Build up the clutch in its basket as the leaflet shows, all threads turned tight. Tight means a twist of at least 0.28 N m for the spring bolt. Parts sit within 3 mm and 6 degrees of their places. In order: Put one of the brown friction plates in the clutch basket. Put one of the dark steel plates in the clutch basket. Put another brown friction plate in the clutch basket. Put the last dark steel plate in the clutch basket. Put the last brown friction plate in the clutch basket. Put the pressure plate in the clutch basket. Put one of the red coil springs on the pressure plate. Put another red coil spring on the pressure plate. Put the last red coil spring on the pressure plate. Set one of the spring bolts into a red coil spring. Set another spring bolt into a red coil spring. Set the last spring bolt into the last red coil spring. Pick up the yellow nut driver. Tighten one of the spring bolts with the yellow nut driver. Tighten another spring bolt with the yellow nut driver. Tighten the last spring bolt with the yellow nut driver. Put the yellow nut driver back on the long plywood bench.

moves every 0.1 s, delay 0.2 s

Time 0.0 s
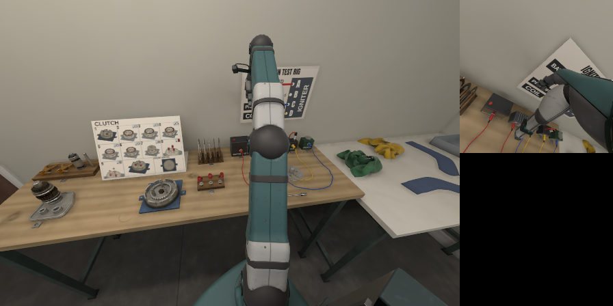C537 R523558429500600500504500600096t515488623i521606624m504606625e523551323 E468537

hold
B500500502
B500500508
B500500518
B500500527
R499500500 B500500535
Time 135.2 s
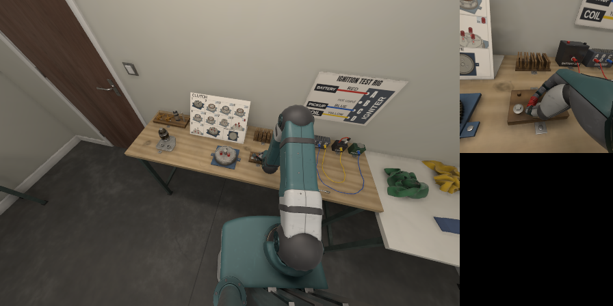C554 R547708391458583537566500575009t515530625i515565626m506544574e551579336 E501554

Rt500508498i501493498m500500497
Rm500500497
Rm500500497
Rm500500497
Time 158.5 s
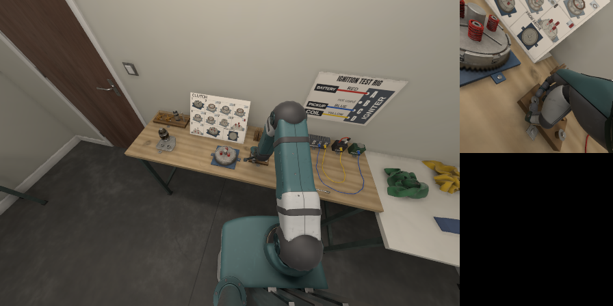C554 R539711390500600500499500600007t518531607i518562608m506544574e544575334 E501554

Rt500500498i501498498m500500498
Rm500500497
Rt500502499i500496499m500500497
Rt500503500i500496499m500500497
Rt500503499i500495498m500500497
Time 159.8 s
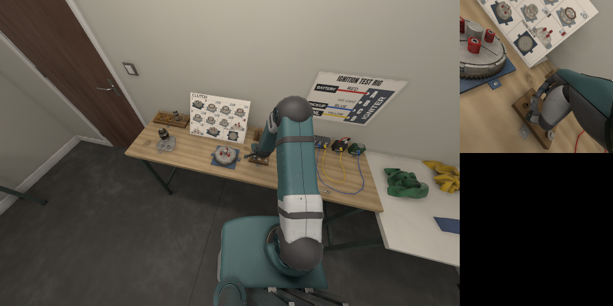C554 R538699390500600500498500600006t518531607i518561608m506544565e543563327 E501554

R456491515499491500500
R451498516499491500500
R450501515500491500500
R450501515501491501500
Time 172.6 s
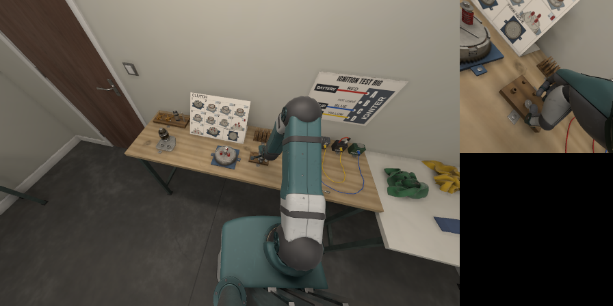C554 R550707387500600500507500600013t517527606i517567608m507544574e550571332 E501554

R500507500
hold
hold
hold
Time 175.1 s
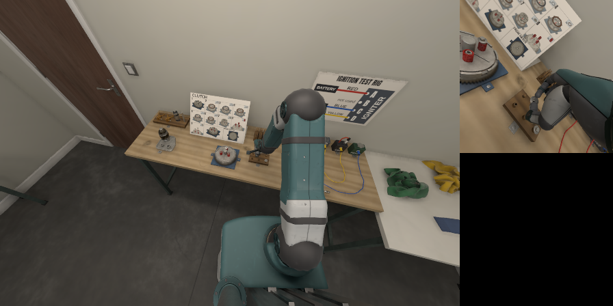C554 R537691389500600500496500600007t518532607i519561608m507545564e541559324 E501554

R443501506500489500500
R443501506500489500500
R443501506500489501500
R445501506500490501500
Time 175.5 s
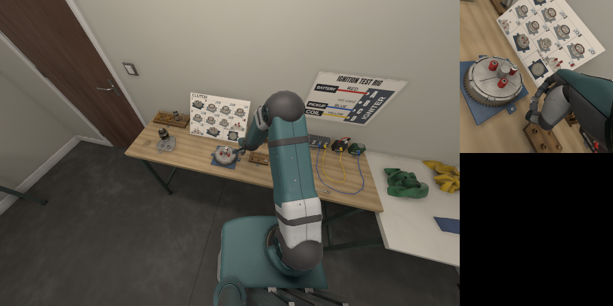C554 R513692392500600500479500598007t518532607i519561608m507545563e530562324 E501554

R448502505500491501500
R459506504501493501500
R477510502
R492510500500499500500
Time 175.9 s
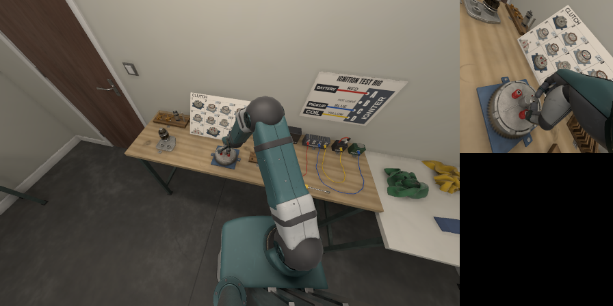C554 R491693395500600500466501594007t518532607i519561608m507545563e520566325 E501554

R498506499
hold
hold
R500500500
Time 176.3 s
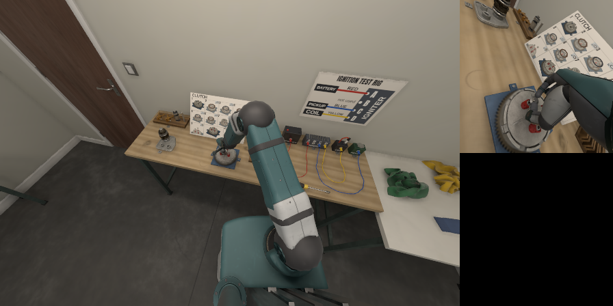C554 R487696395500600500464500593007t518532607i519561608m507545563e518569326 E501554

hold
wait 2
R500502499500500500500
R500505499
R500506499
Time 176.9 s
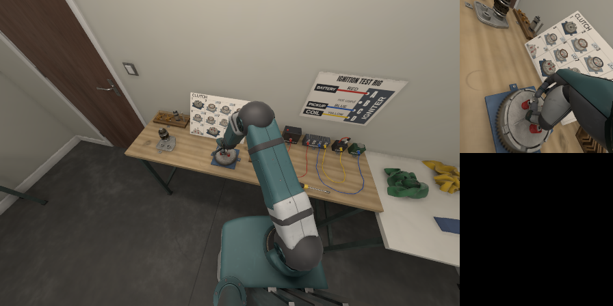C554 R487696395500600500464500593007t518532607i519561608m507545563e518569326 E501554

R501506500
hold
hold
R500500500
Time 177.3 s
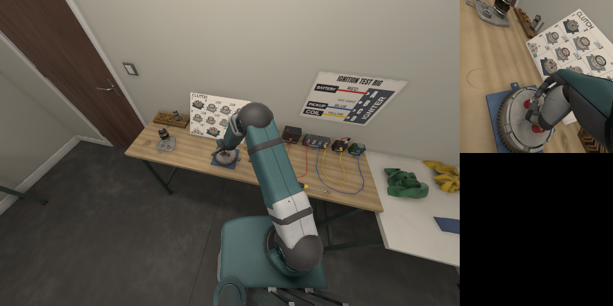C554 R487699395500600500464500593006t518532606i519561607m507545563e518571327 E501554

hold
hold
hold
Rt500502498i500497499
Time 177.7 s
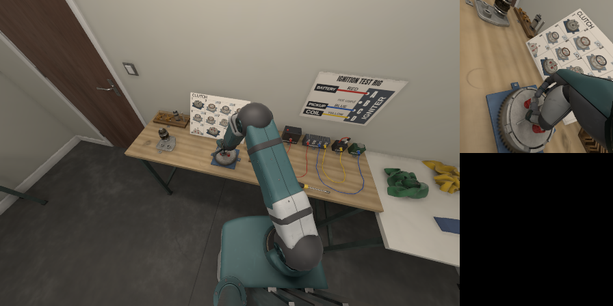C554 R487699395500600500464500593007t518532606i519561608m507545563e518571327 E501554

Rt500501500i500499500
Rt500498500i500502500
Rt500496501i500503499
Rt500497500
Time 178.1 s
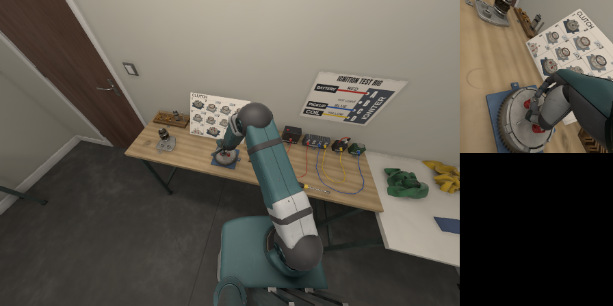C554 R487699395500600500464500593007t519531606i518562608m507545563e518571327 E501554

Rm500499503
R500496500t499499500m500499507
R500488500i499501501m500498507
R508482499500501500500t499500500m499500506
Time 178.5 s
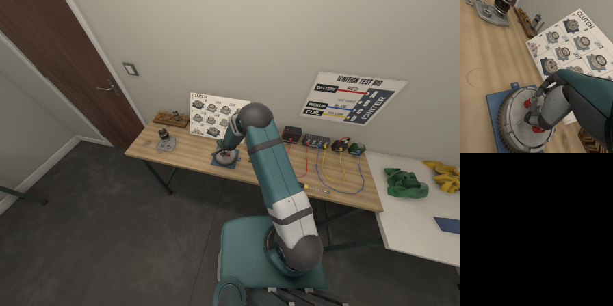C554 R487698395500600500464500593011t518528607i518565607m507544567e518570327 E501554

R522482497500504500500m499500504
R536487495500506500500
R547494494500508500500m500500502
R553500493500510500500
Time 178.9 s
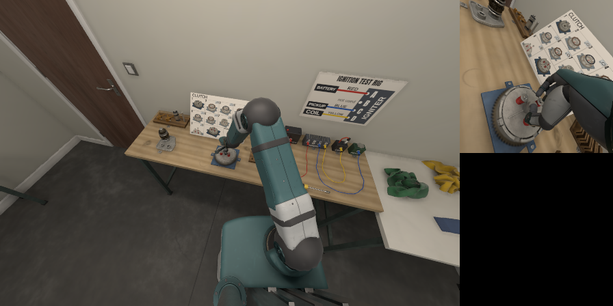C554 R496691394500600500469500595011t517528607i517566608m506543573e523564324 E501554

R555502493500511500500
R555501493500511500500
R556501493500511499500
R556502493500511499500
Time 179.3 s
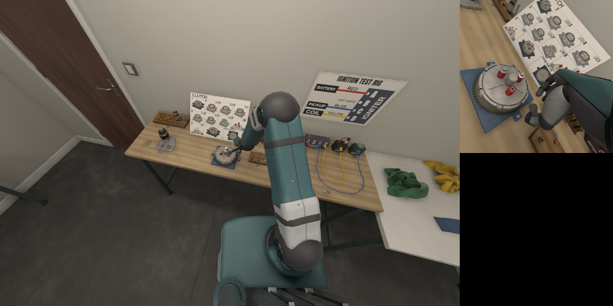C554 R518691391499600500484500599011t517528607i517566608m506543574e533560324 E501554

R556502493500511500500
R556501493499512500500
R556501493499512500500
R553505493500511499500
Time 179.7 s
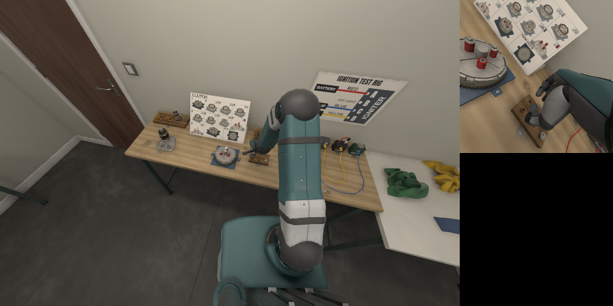C554 R541692387499600500501500600011t517528607i517566608m506543574e545559323 E501554

R547512493500510499500
R534516495500507500500
R517516498
R506513499
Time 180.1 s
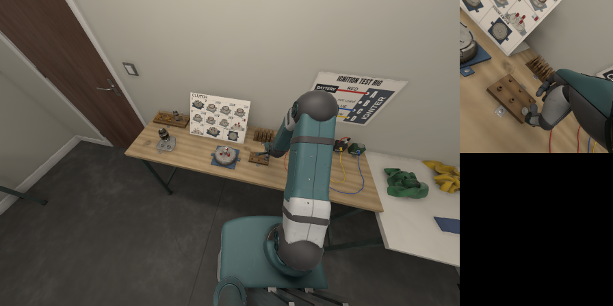C554 R560696385499600500515500599011t517528607i517566608m506543574e554561325 E501554

R502507500
R501503500500500500500
hold
hold
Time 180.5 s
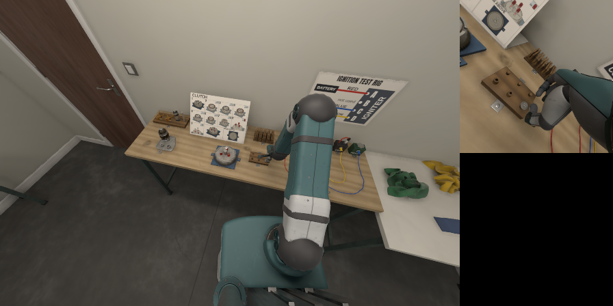C554 R561700385500600500516500599011t517528607i517566608m506543574e556564327 E501554

hold
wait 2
R500507500t500498500i500501500
R499515500
R499519500t500499500
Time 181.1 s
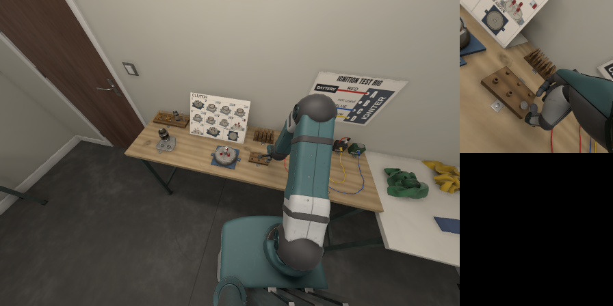C554 R561701385500600500516500599012t517528607i517566608m506543574e556565328 E501554

R500519500
R500516500
R500513500
R500507500
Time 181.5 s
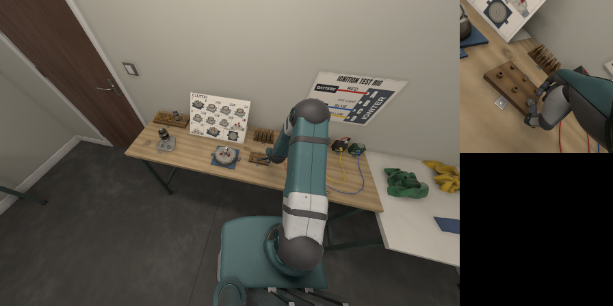C554 R561709385500600500516500599013t517527607i517567608m506543574e556572332 E501554

hold
hold
Rt500505500i500494500
hold
Ri501494500
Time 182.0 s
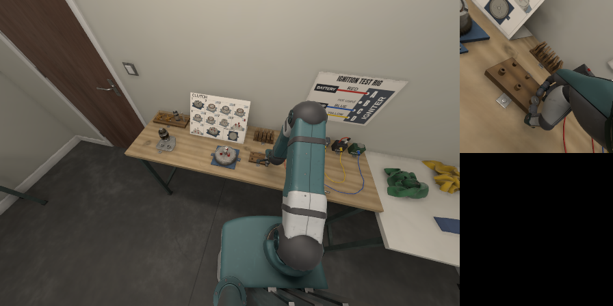C554 R561711385500600500516500599012t517528607i517565608m506543574e556573332 E501554

Rt500502500
Rt500499499i500498498
Rt500501498i500496497m500500498
Rm500500497
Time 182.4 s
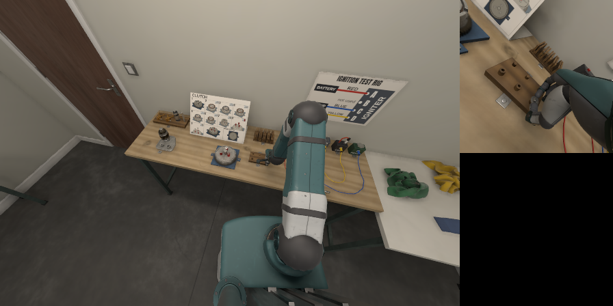C554 R561711385500600500516500599007t517531607i518561609m506543574e556573332 E501554

Rt501502499i501495498m500500497
Rt501503499m500500497
Ri501494498m500500497
R500500499t500504498m500500497
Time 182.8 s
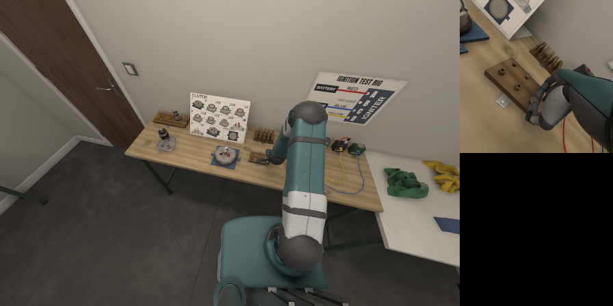C554 R561711385500600500516500599006t518531606i518561608m506543570e556573332 E501554

R500495500i501493497m500500497
R500488500
R500478500t500505498i502492497m500500497
R499470500
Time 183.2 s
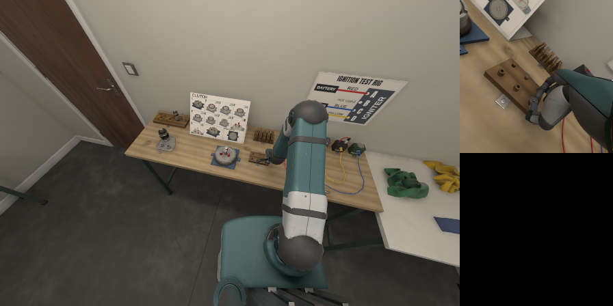C554 R561708385500600500516500599006t518531606i518561608m506543567e556571331 E501554

R492464501500498500500
R482464502500496500500m500501498
R467475504500492500500
R454489505500490500500
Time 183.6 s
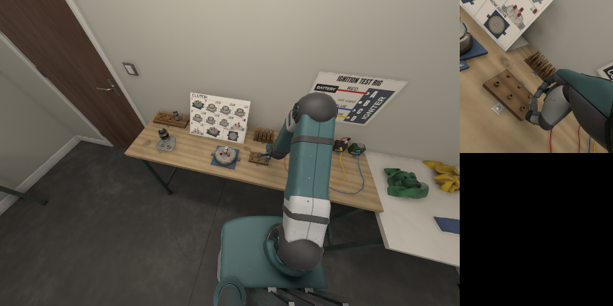C554 R557694385500600500513500599006t518531607i519561609m506544564e553560324 E501554

R447498507500488500500
R445500507500488500500
R445501506500488500500
R444501506500489501500
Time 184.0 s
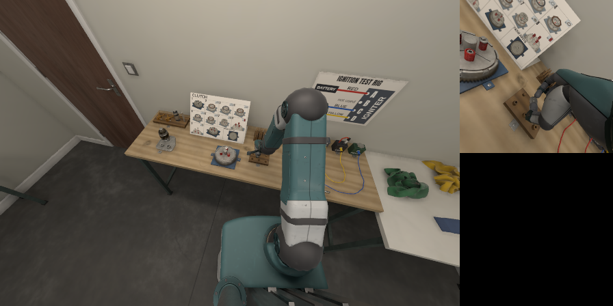C554 R537691388500600500496500600006t518531607i519560609m506544563e543558323 E501554

R444502506500489501500
R444502505500489500500
R447502505500490500500
R453503504500491500500
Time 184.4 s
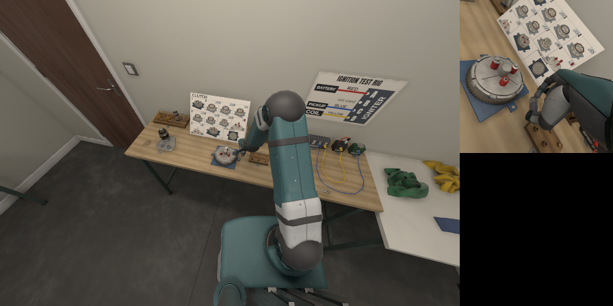C554 R514692390500600500479500598006t518531607i519560609m506544563e531561324 E501554

R470508502
R486511501500498501500
R495508500
R498504499
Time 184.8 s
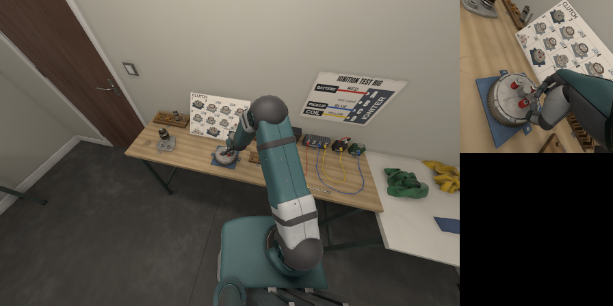C554 R501695392500600500471500596006t518531607i519560609m506544563e525565325 E501554

hold
hold
hold
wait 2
R501501501
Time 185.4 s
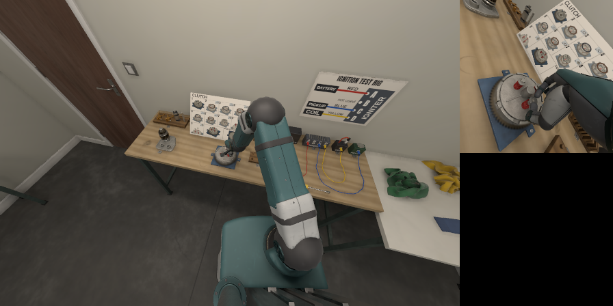C554 R500696392500600500471500596006t518531607i519560609m506544563e524566326 E501554

R501503501
R500505501
R500505500
hold
R500501500
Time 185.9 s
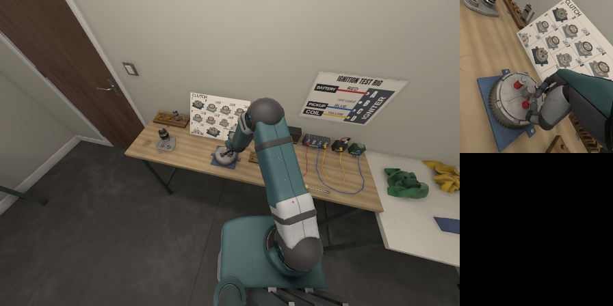C554 R500698392500600500471500596006t518531607i519561609m506544563e524567327 E501554

hold
hold
Rt500504498i500495497
Rt500501499i500498499
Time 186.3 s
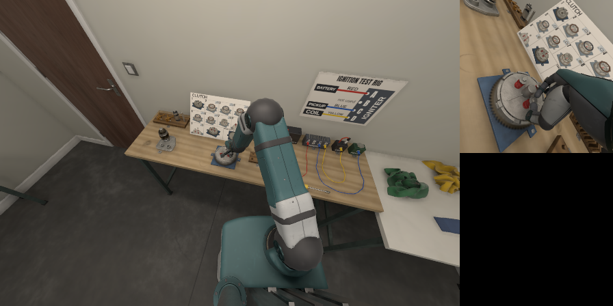C554 R500698392500600500471500596006t518531607i519561609m506544563e524567327 E501554

Rt500499500i500501500
Rt500496501i500503500
Rt500495501i500505500
Rt500498500m500499504
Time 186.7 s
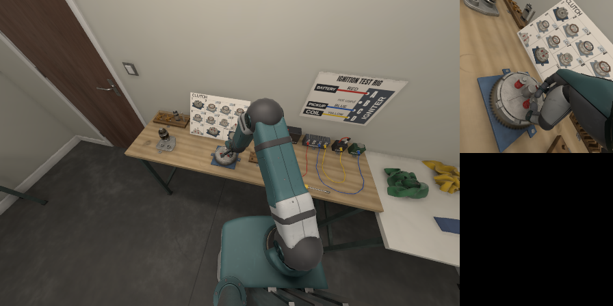C554 R500698392500600500471500596008t518530607i519562609m506544563e524567327 E501554

Ri499502499m500499507
Rt500501499m500499507
R500499500m500500506
R500495500m500500504
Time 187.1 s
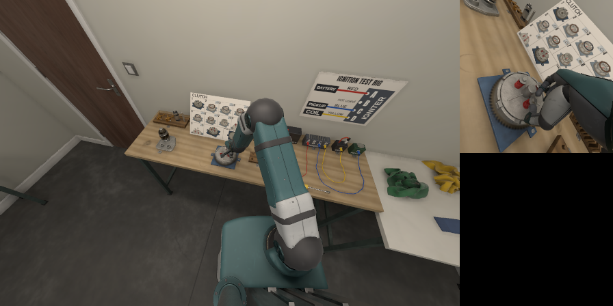C554 R500698392500600500471500596012t518528607i518565608m506543569e524567327 E501554

R500491500
R500485499m500500502
R501481499
R501484500
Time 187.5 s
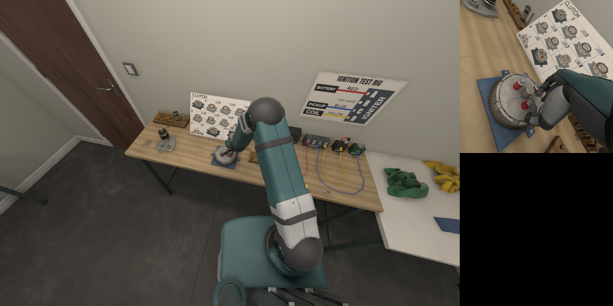C554 R500694392500600500471500596012t518528607i518566608m506543573e524565325 E501554

R500489501
R500494500
hold
R500500500
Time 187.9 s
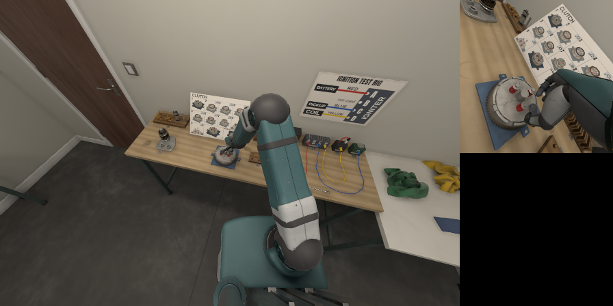C554 R500689392500600500471500596012t518528607i518566608m506543574e525561322 E501554

hold
R500500500
R500495500e500495500
R500486500e500487500
R500479500e500480500
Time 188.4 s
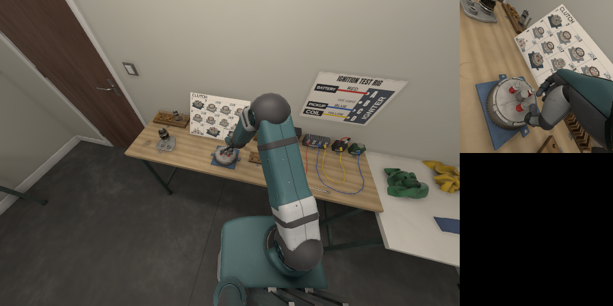C554 R500689392500600500471500596012t518528607i518566608m506543574e525561322 E501554

R500477500e500477499
R500478500e500479500
R500483500e500482502
R501491500
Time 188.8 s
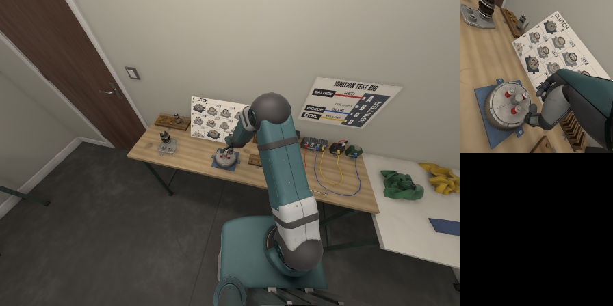C554 R500688392500600500471500596012t518528607i518566608m506543574e525560322 E501554

hold
hold
hold
hold
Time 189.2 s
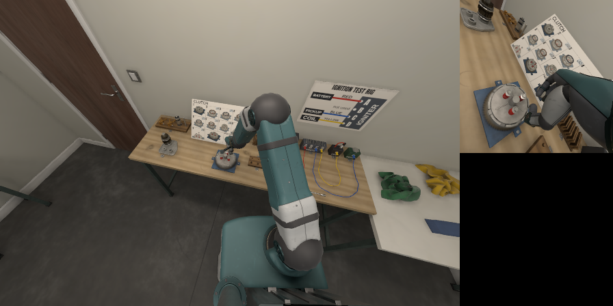C554 R500689392500600500471500596012t518528607i518566608m506543574e525561322 E501554

R500500500i500501501
Rt500496507i498507509
Rt500483515i497521516
Rt498469516i498532514
Rt499470509i500527506
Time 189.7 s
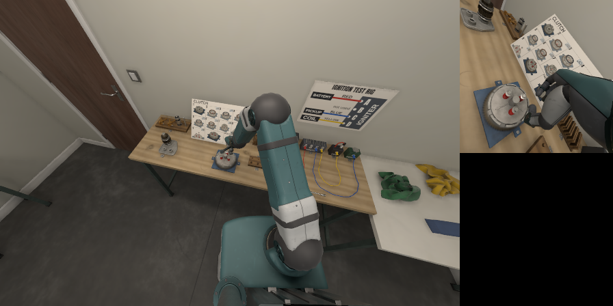C554 R500689392500600500471500596023t518522615i515576619m506543574e525561322 E501554

Rt499477501
Rt499489499i501506499
Rt498495499i500503499
hold
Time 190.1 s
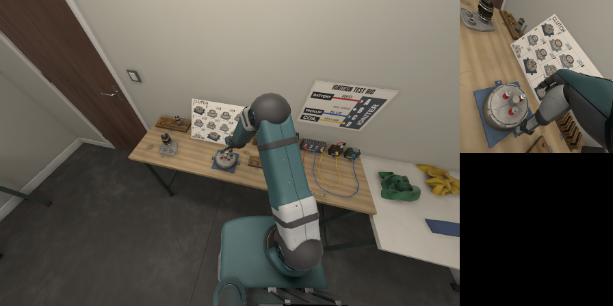C554 R500689392500600500471500596070t516488623i515603625m506543574e525561322 E501554

hold
R507500496500500499500t500510501i500489501
R516500492501501499500t500511501
R527500487501502499500t500514500i500486500
R536500483501503498500t500512500i500488500
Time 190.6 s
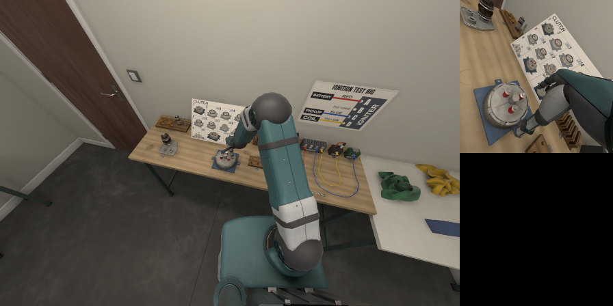C554 R503689390501600500472500596058t515496624i515595625m506543574e527560322 E501554

R542501480501504497500t500513500i500488500
R545501479501504497500t500505500i500496500
R547500478501505496500t500508500i500493500m500500498
R548500478500505496500t500501500i500498500m500501500
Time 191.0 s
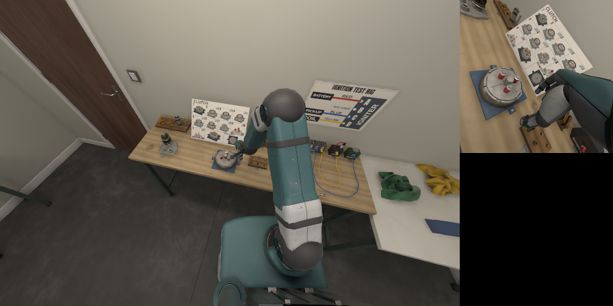C554 R520690382504600502477499597038t515510624i515582625m506543574e534556320 E501554

R548501478500506496500t500505500i500494500m500500499
R548501478501507497500t500501500i500501500m500500501
R548501478501507497500
R548501478500507496500t500499500
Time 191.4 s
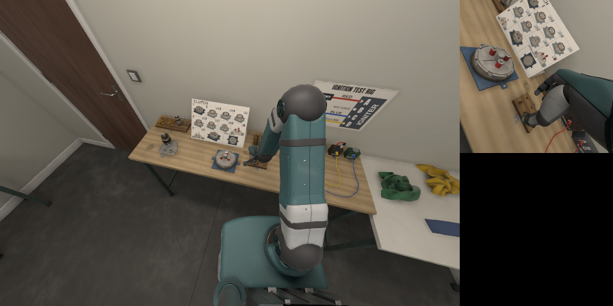C554 R540690373509600503486498599031t515514624i515578625m506543573e543553318 E501554

R549501478499508496500
R549501479500508496500
R548501478500509496500
R548500478499509496500
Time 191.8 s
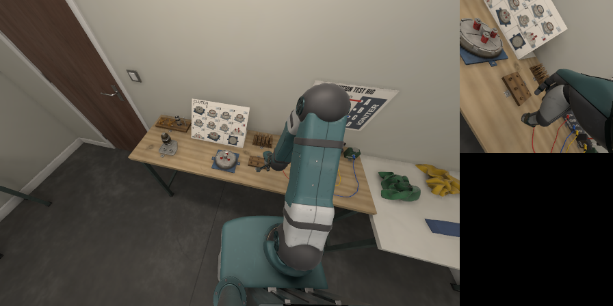C554 R560690363515599502497499600033t515513624i515580625m506543574e554552316 E501554

R549500478499509496500
R549501477499510496500
R548504477499510496500
R546508479499509496500
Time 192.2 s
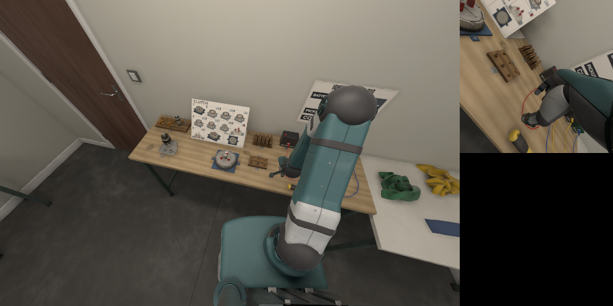C554 R580690354520598499511499599033t515513624i515580625m506543574e565551313 E501554

R535519484499507497500
R523528490500505498500
R512526495
R505518498
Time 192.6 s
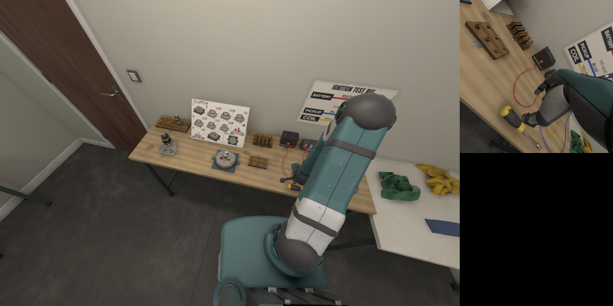C554 R594698347523597496521499598033t515513624i515580625m506543574e576558315 E501554

R501509499
R500504499
hold
hold
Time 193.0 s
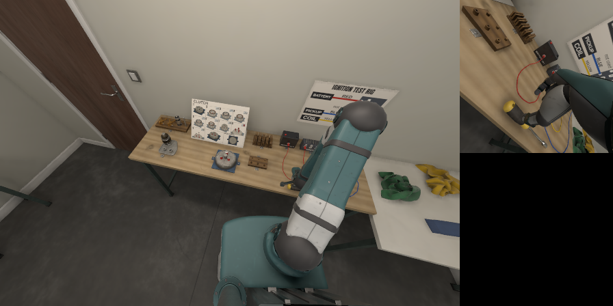C554 R596703346524597495522499598033t515513624i515580625m506543574e579563318 E501554

hold
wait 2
R501506500
R502514499
R503522499500501500500
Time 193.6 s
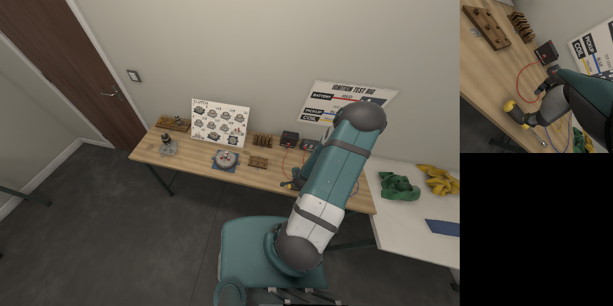C554 R596703346524597495522499598033t515513624i515580625m506543574e580564318 E501554

R504527498
R504528498
R504526498500501500500
R504521498
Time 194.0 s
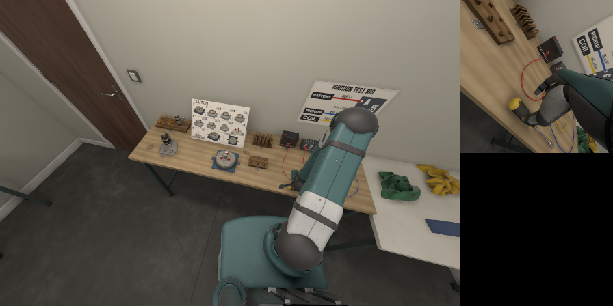C554 R597713346524597495523500597033t515513624i515580625m506543574e584575323 E501554

R504516499
R503512499500500500500
R503509500
R501506499500500500500
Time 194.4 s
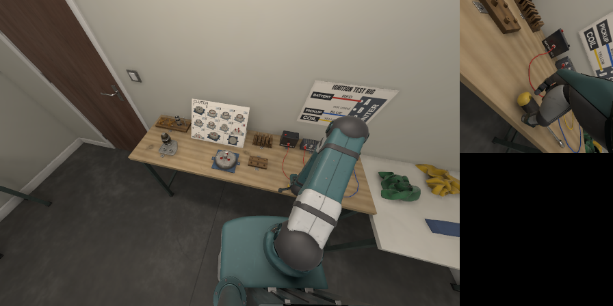C554 R599722345524597494524500597033t515513624i515580625m506543574e587582326 E501554

hold
R500500500
hold
Rt500505500i500495500
